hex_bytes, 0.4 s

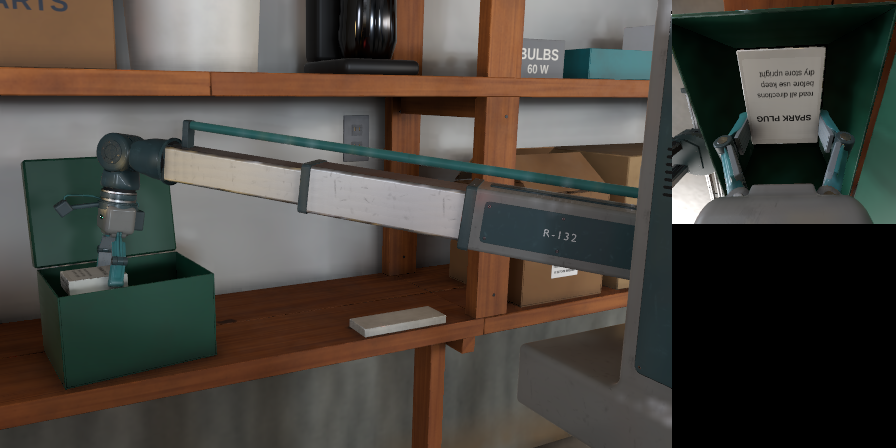R -414 331 1133, -15 98 -10, -55 0 84, 77. Base. Camera 485, 0 20 98, 100 -1 0

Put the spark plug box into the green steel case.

75C802B618008008004AB800800800
